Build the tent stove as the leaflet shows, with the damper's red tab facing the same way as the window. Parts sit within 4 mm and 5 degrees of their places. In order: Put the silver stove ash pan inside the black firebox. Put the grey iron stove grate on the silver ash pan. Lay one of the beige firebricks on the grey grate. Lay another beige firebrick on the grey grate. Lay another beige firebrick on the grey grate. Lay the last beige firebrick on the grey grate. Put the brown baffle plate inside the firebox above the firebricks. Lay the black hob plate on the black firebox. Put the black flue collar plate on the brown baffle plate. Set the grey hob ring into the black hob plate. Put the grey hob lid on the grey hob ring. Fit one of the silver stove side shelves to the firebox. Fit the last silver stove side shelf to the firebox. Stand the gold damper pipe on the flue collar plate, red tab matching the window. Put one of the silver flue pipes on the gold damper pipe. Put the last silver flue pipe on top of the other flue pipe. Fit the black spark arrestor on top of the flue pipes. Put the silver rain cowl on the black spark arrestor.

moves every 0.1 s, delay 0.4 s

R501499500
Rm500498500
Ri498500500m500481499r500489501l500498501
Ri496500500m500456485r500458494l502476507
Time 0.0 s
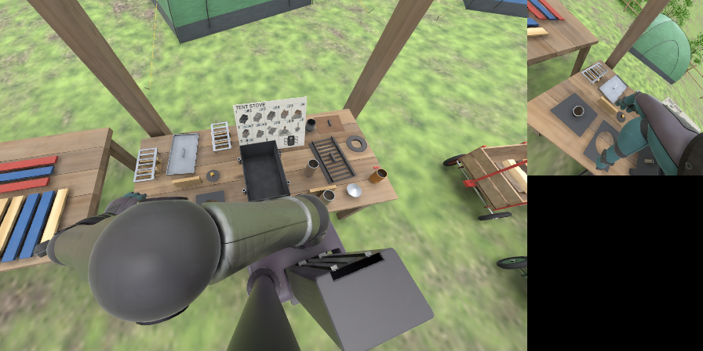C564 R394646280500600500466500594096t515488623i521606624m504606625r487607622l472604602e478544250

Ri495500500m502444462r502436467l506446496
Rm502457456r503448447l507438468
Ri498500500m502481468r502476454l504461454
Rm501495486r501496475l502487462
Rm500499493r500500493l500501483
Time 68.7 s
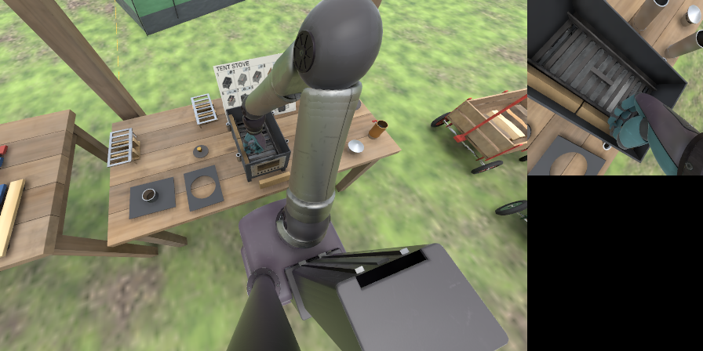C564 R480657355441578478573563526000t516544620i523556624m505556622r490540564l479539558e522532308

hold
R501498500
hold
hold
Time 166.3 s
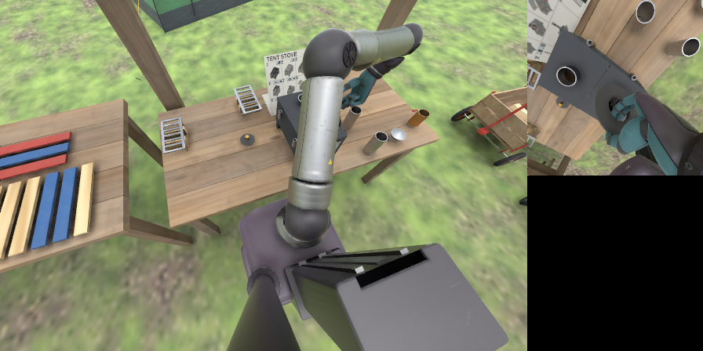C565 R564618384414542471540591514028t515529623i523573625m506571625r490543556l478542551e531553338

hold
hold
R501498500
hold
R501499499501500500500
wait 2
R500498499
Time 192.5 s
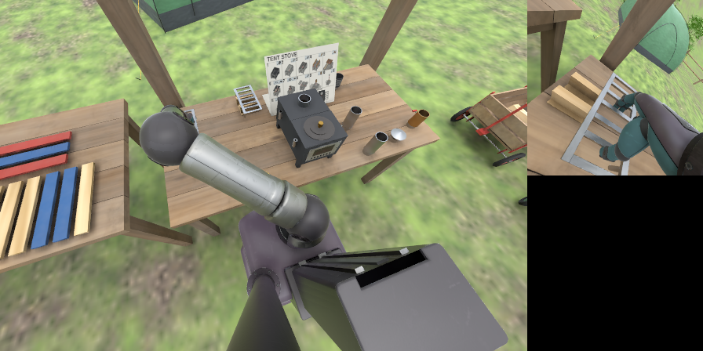C564 R412666387500600500468500595075t515503625i524592625m507592626r491541557l479541552e460563299

R570477492
R570477492
R571478493
R571478492
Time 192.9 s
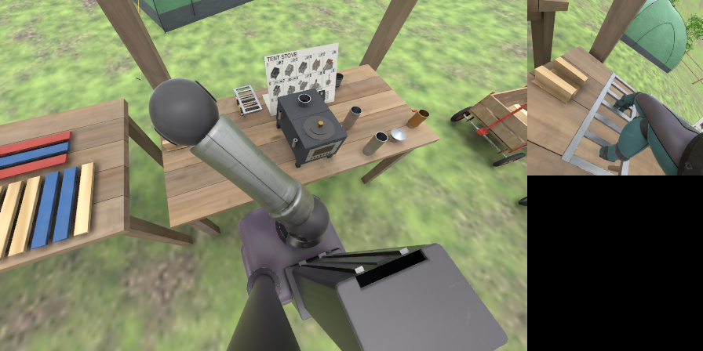C564 R431660385500600500468500595075t515503625i524592625m507592626r490542556l478542551e470552300

R571478492
R570477492500499500500
R570477493
R570477493
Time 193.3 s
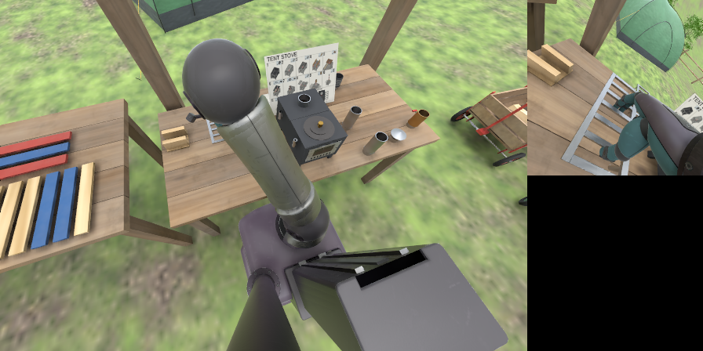C564 R454654383500600500467500595075t515503625i524592625m507592626r490542556l478542551e487540301

R571477493
R571477492e551489476
R572477493e540491472
R570479493e530494472
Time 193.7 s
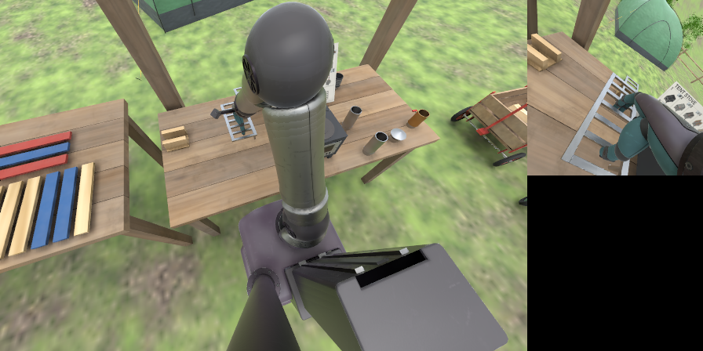C564 R476647381500600500467500594075t515503625i524592625m507592626r490542556l478542551e507531300

R568482493501499500500e523496476
R557493494
R539509496
R520518497
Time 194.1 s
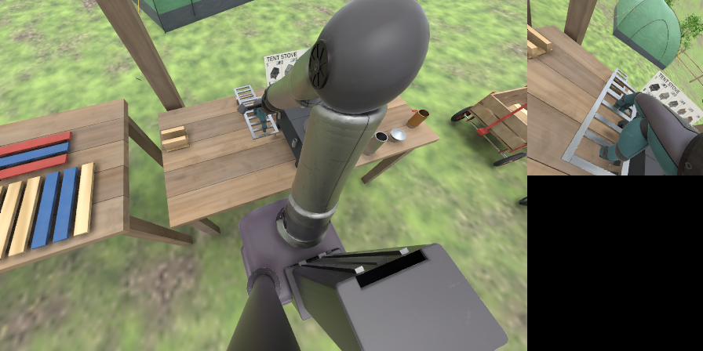C564 R498640379500600500467500594075t515503625i524592625m507592626r490542556l478542551e524527294

R509515499t503525499m499489499r500501500
hold
hold
hold
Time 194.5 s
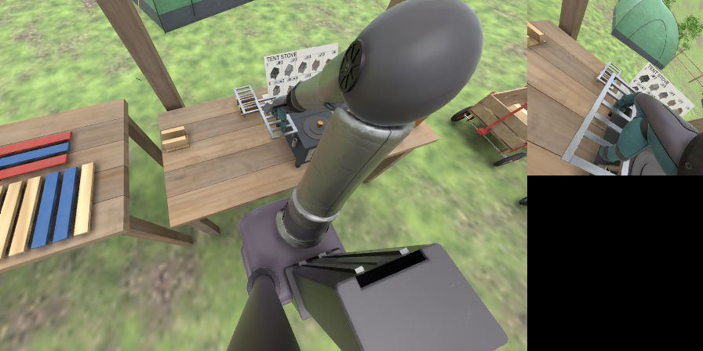C564 R515639378500600500466500594075t515503625i524592625m507592626r490542556l478542551e531526289

R500499499
Rt500525498i500487500
hold
R500499499
R499500499
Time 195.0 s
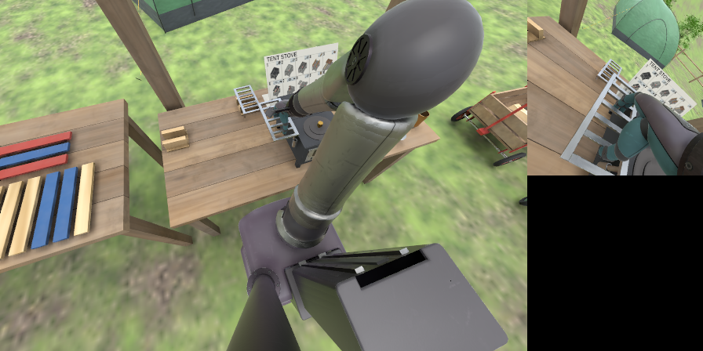C564 R516642378500600500466500594075t516503625i523592625m506592626r490543556l478542551e534527292

hold
hold
hold
R505499501
R508500503501499499500
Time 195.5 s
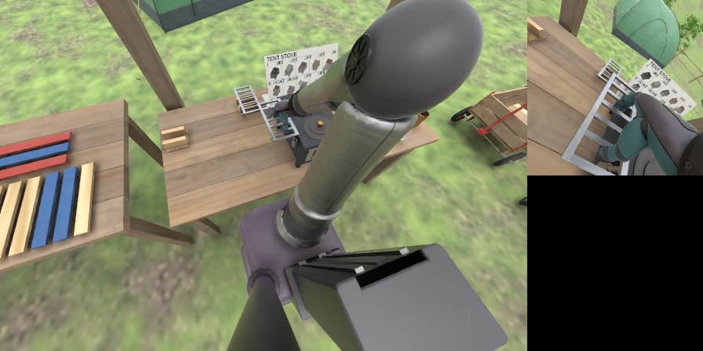C564 R516642378500600500466500594075t515503624i524592625m506592625r490543556l478542551e534527292

R508504503
R505509501
R503511500
R501511499
R500508499
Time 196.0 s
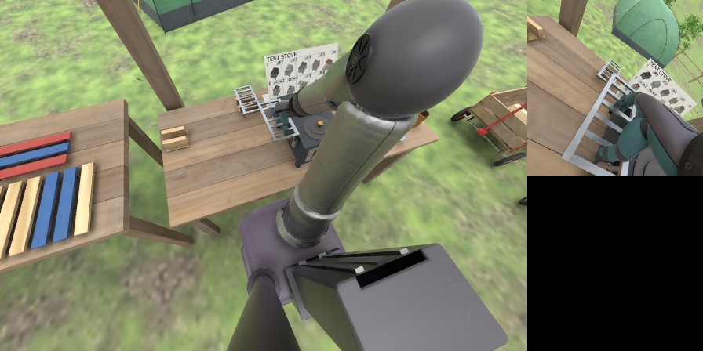C564 R517642378500600500466500594075t515503624i524592625m506592625r490543556l478542551e534527292

hold
hold
hold
hold
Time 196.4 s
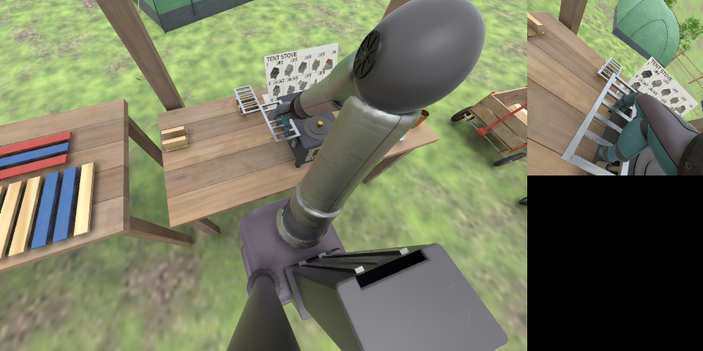C564 R518646379501600501465500594075t515503624i524592625m506592625r490543556l478542551e538528295

R501505500
R501512500
R501518500
R500519500
R500517500
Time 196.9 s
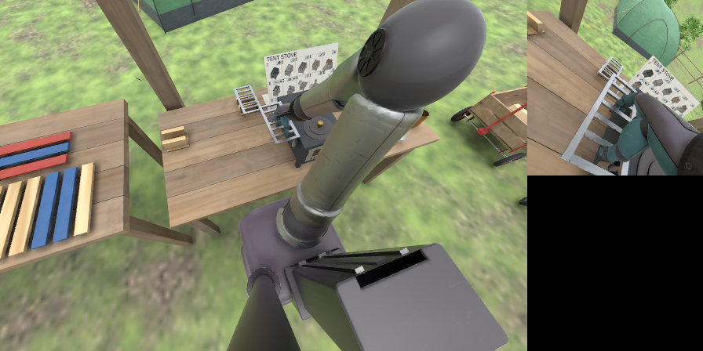C564 R518647379501600501465500594075t515503624i524592625m506592625r490543556l478542551e539529297

R500514499t500519500i499490501m500491500
Rt500506500i500497500m500497500
Rt500499500i500501500m500501500
R500500500t500497500i500503500m500503500
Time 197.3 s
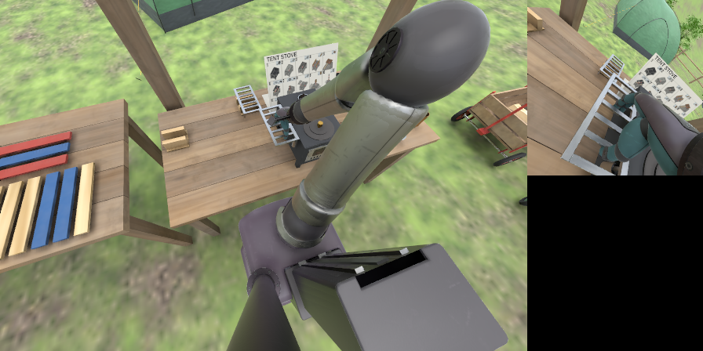C564 R518653379501600501465500594075t515503624i524592625m506592625r490543556l478542551e548532302

Rt500496500i500505500m500505500
Rt500494500i500505500m500506500r500500503l500499501
Rt500496500i500502500m500502500r500499504l501498505
Rt500499500r500498507l500499504
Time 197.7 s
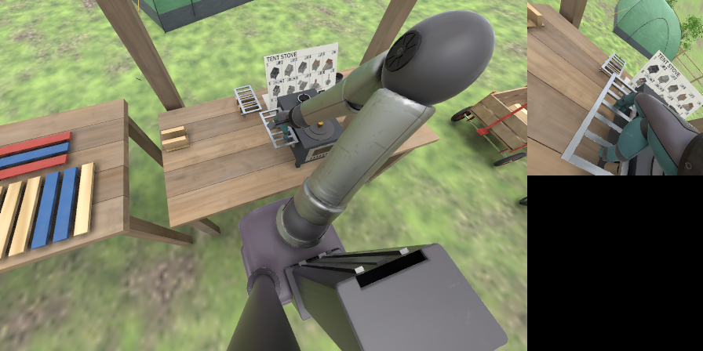C564 R518656379501600501465500594077t515501624i524593625m506593626r490543556l478542551e552534304

Rl500499503
Rr500500503l500500502
R500498499r500500502
R500488499r500500502l501500502
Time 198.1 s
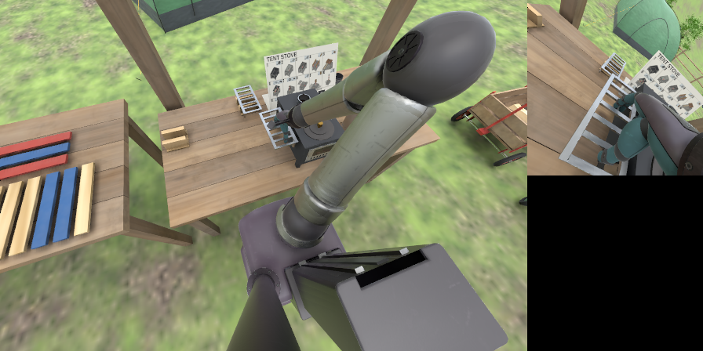C564 R518656379501600501465499594088t515495624i524598625m506599626r490542558l478540553e552534304

R498477502
R492471515r500500502l500500502
R483472530r500499501l500500502
R476481544
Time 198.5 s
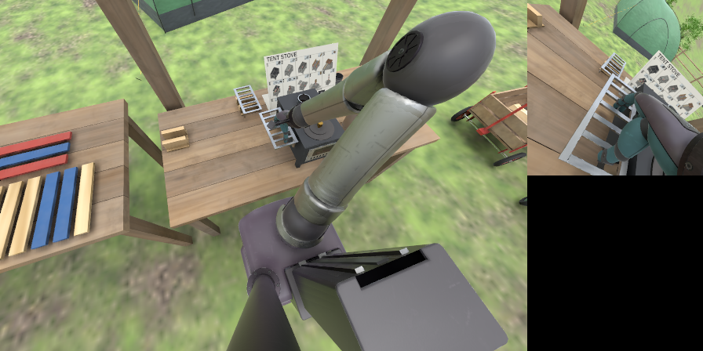C564 R518656379501600501465499594087t515496624i524598625m506598626r490541563l478540556e552534304

R472491553
R469499557
R468502559500500500500
R468503560
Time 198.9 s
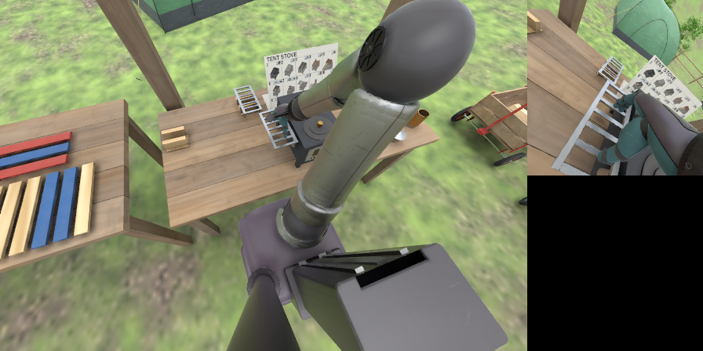C564 R516649383501600501465499594087t515496624i524598625m506598626r490541566l478540559e539530301

R468503560
R468505559
R468507559
R469512558
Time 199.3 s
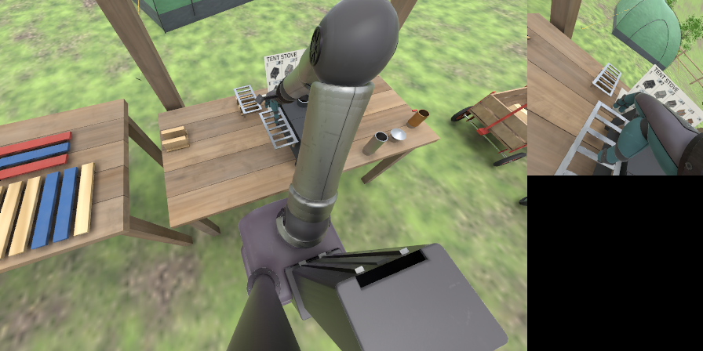C564 R506647400501600501465500594087t515496624i524598625m506598626r490540566l478540559e526534312

R469517557
R470523555500499500500
R471528554
R472531553
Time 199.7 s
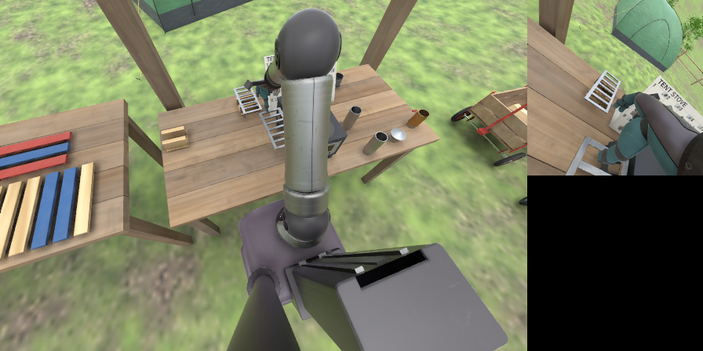C565 R496648420501600500465500594087t515496624i524598625m506598626r490540566l478540559e515543325

R473532551501500501500
R476528545
R481524537
R487515524
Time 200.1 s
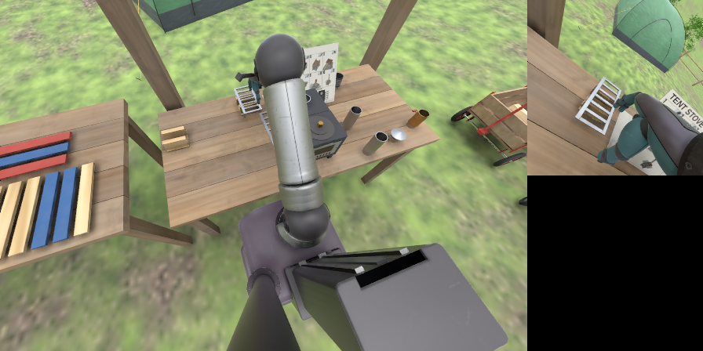C565 R486655438501600500464501593087t515496624i524598625m506598626r490540566l478540559e506557338

hold
R498502504
hold
hold
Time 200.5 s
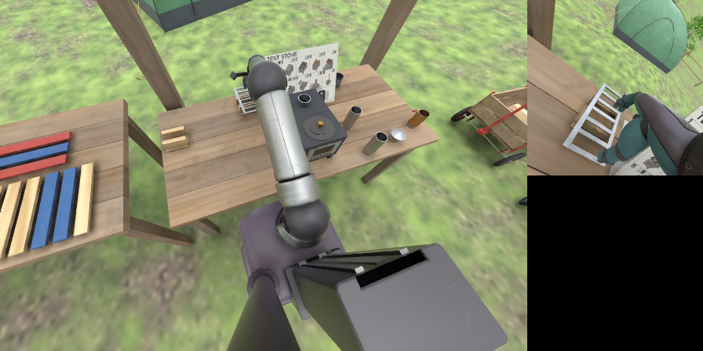C565 R477665453501600500464501593087t515496624i524598625m506598626r490540566l478540559e501576348

hold
hold
hold
R502499500
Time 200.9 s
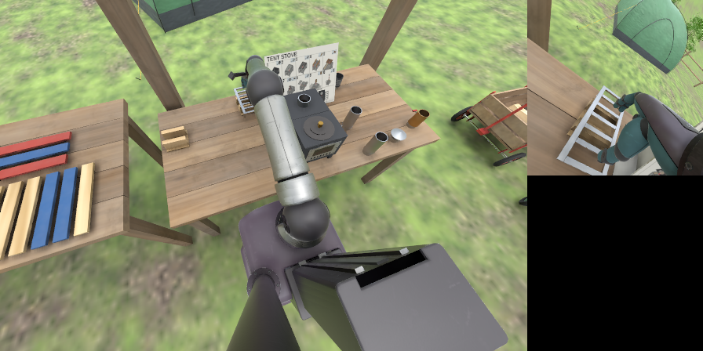C565 R475667456500600500464500593087t515496624i524598625m506598626r490540566l478540559e500581350

hold
hold
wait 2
R500508498
R500518498
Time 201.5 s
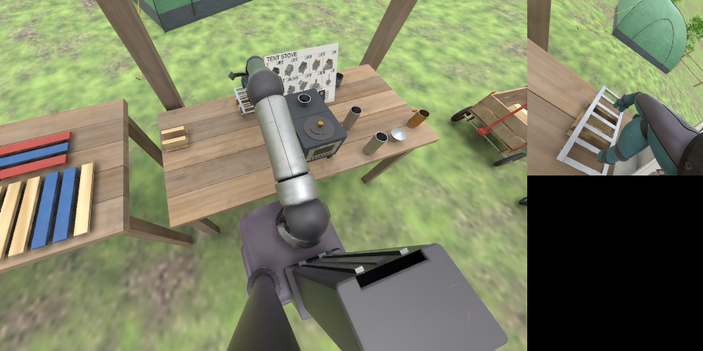C565 R476667457500600500464500593087t515496624i524598625m506598626r490540566l478540559e500581351

R500529498
R500533499
R501532499
R501528499
R501523499
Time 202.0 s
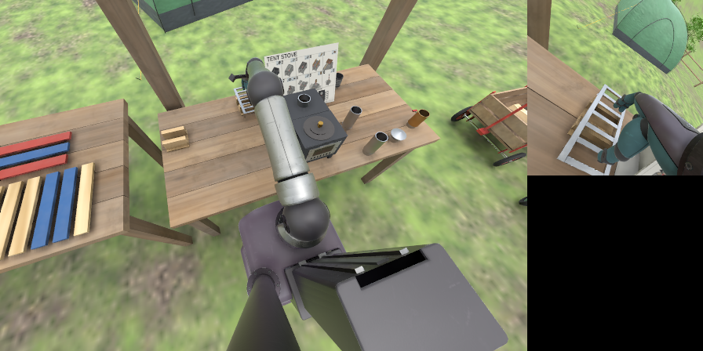C565 R476672456500600500464500593087t515496624i524598625m506598626r490540566l478540559e500584352

R501517499
R501511499
hold
R500501499
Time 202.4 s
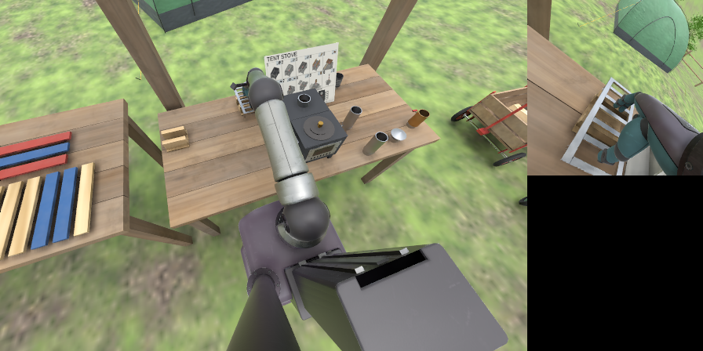C565 R476681456500600500464500593087t515496624i524598625m506598626r490540566l478540559e500588353

hold
hold
hold
Rt500506500i500494500m500496499
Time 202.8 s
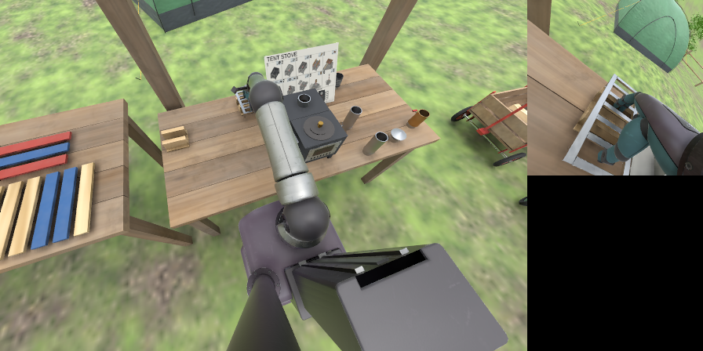C565 R476684456500600500464500593087t515496624i524598625m506598626r490540566l478540559e501591354

hold
Rt500506500i500495500m500495500
Rt499501500i500499500m500495500
R501499499m500495500
Rt500508501i500496501m500498500
Rt501518501i500492501m500494500r500501498l501500498
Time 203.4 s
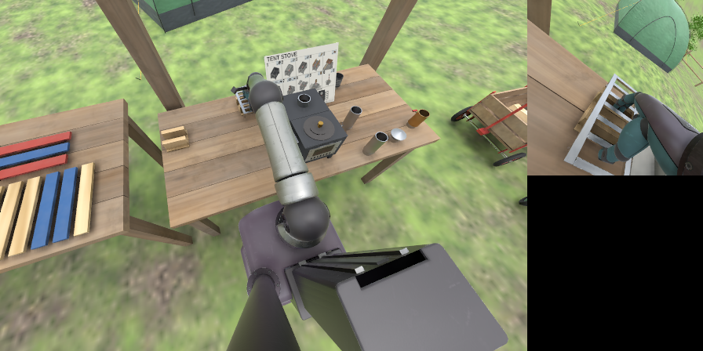C565 R475685456500600500464500593079t516500624i524593625m506595625r490540566l478540559e501591354

Rt501527499i499488500m500490499r500500497
R501497499t501527498i499487500m500489499l501500497
R501485499m500488499r500500497
R502470499r500500497l500500498
R505451497t501525499l500500498
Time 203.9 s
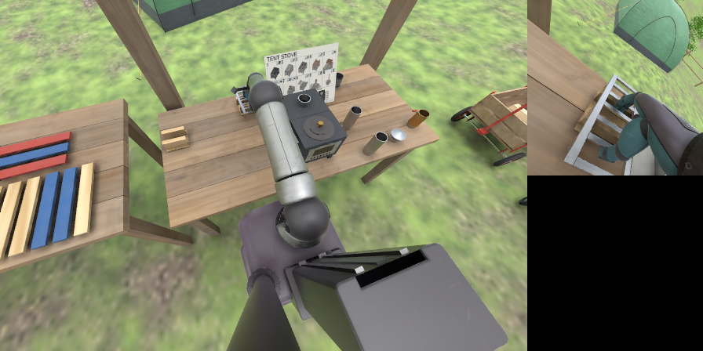C565 R476685456500600500464500593076t515502625i524592626m506592625r490540565l479540558e501591354

R510437495r500500497l500500498
R514430493
R517427492r500501497l500501498
R518428491e507460481
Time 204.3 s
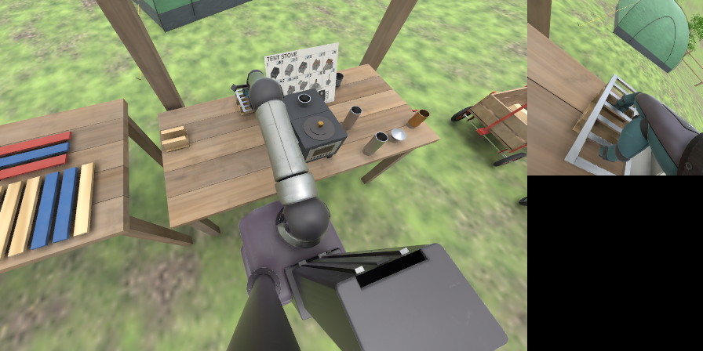C565 R476678456500600500464500593075t515503624i524592625m506592625r490540561l479540555e501586352

R519428491e507463481
R521429490r500501498l500501498e508466481
R524431488
R535440484
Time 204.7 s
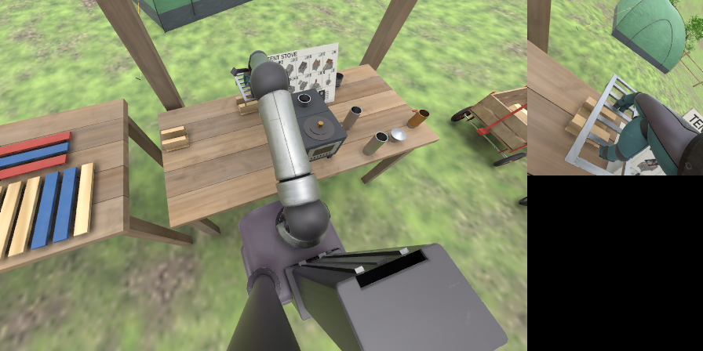C565 R480658454500600500465500593075t515503624i524592625m506592625r490540558l479540553e503575348

R546452479r499502499
R557469474
R562483471
R566493470
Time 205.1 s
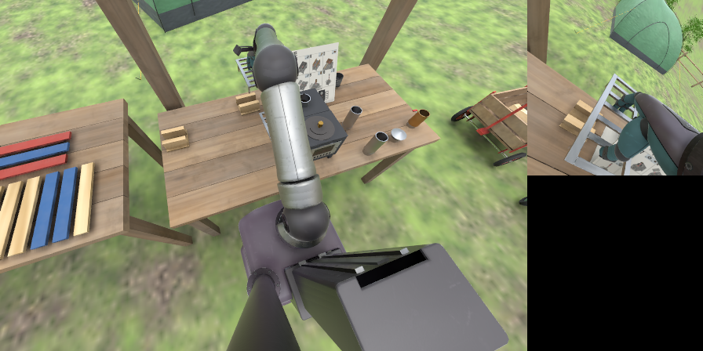C565 R487636451500600500464500593075t515503624i524592625m506592625r490541556l478541551e506562342

R567498470
R567500469
R567501469
R567501469500501500500
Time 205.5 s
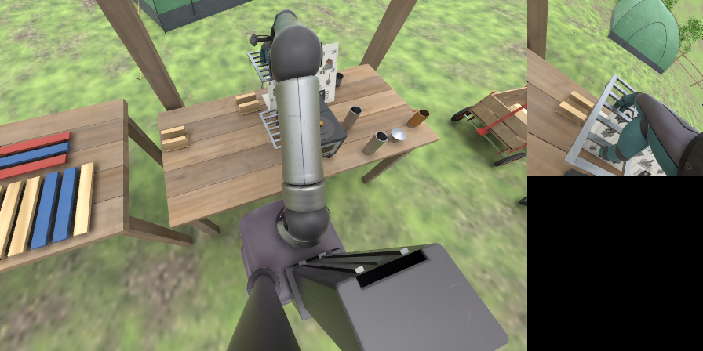C565 R505626444500600500465500593075t515503624i524592625m506592625r490543556l478542551e514551334

R567502469
R567503469t502525498e527492487
R567504469
R567505469
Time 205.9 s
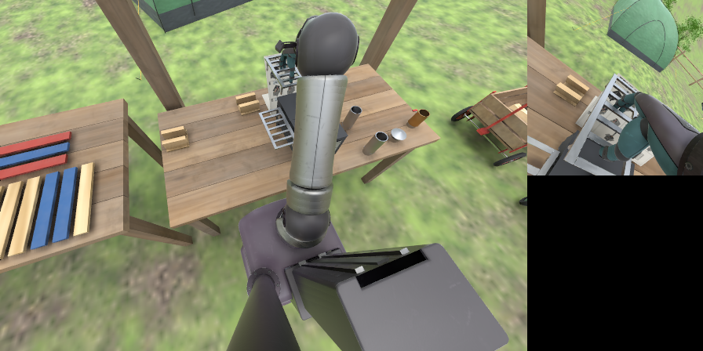C565 R529626433500600500465500594075t515503624i524592625m506592625r490543556l478542551e528543327

R567506469
R567507470
R567508470
R566509470
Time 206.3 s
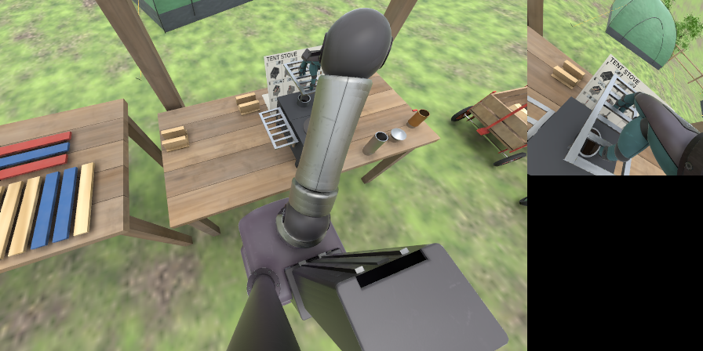C565 R548628425500600500465500594075t516503624i524592625m506592625r490543556l478542551e535541324

R566509469500501500500
R563511470
R558515473
R541522480
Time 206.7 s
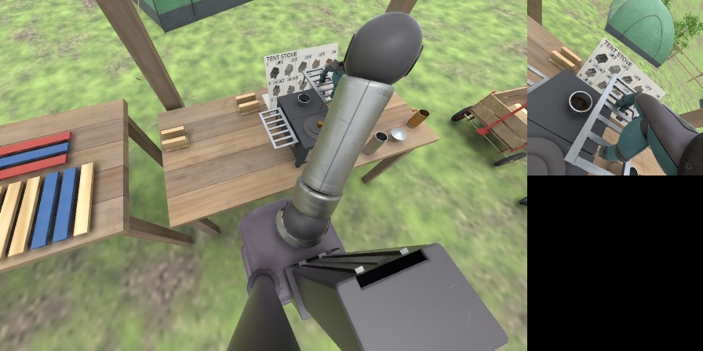C565 R570631416500600500465500594075t516503624i524592625m506592625r490543556l478542551e544541321

R524526489
R509521494
R503512497
hold
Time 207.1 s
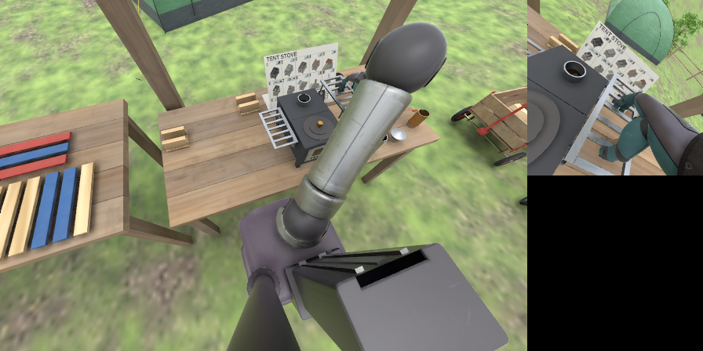C565 R591636407500600500466500594075t516503624i524592625m506592625r490543556l478542551e556544320

hold
hold
hold
hold
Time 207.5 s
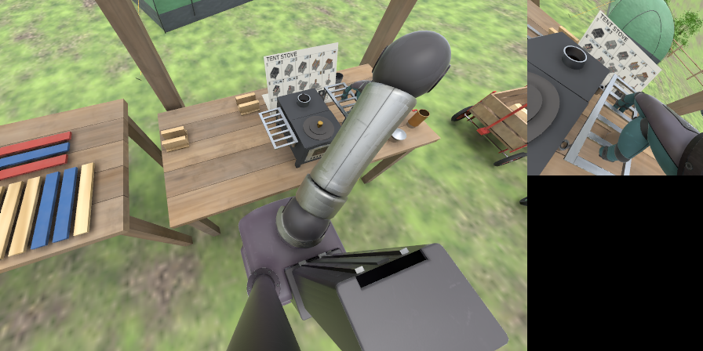C565 R594642406500600500466500594075t516503624i524592625m506592625r490543556l478542551e559546321

R498498499
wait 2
R498498499
hold
R499498499
hold
R499498499
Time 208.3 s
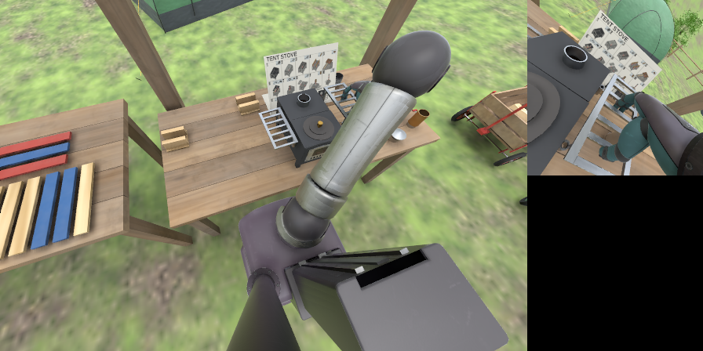C565 R593642406500600500466500594075t516503624i524592625m506592625r490543556l478542551e559546321

R496499497501500500500
R493500496502499500500
R493504496
R496508497
R498511499
R499512499
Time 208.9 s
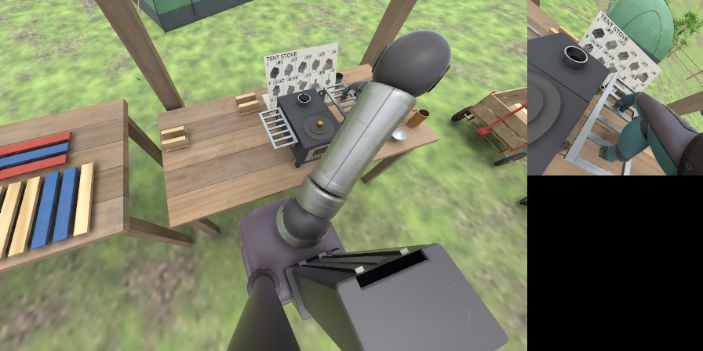C565 R593642406500600500466500594075t516503624i524592625m506592625r490543556l478542551e559546321

hold
hold
hold
hold
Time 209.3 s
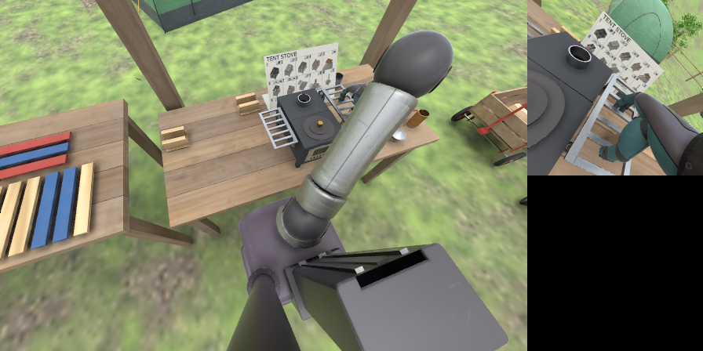C565 R592645405500600501465499594075t516503624i524592625m506592625r490543556l478542551e559546320

R499506499
R499512499
R500518499
R500519499
R500517499
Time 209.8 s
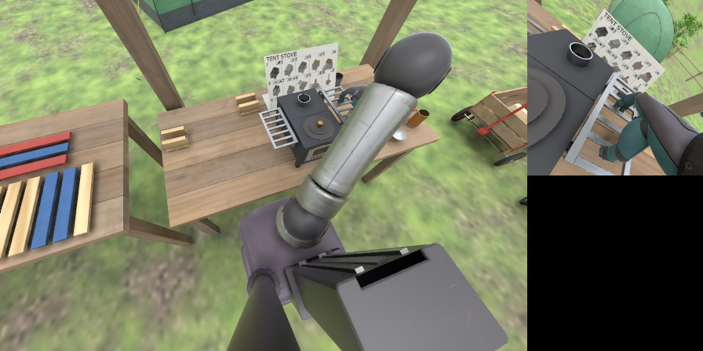C565 R592646405500600501465499594075t516503624i524592625m506592625r490543556l478542551e560547321

R499514499t500519500i499490501m500491500
Rt500506500i500497500m500497500e500503505
Rt500499500i500501500m500501500
Rt500497500i500503500m500503500
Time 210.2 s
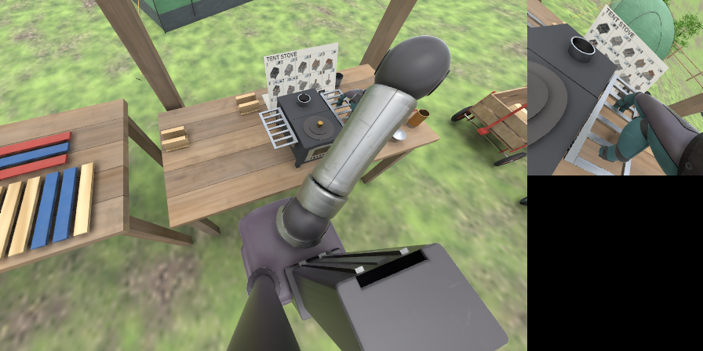C565 R592652405500600501465499594075t516503624i524592625m506592625r490543556l478542551e562550323

Rt500496500i500505500m500505500
Rt500494500i500506500m500506500r500498504l500499504
Rt500496500i500502500m500502500r500499504l500499503
Rr500498507l501498506
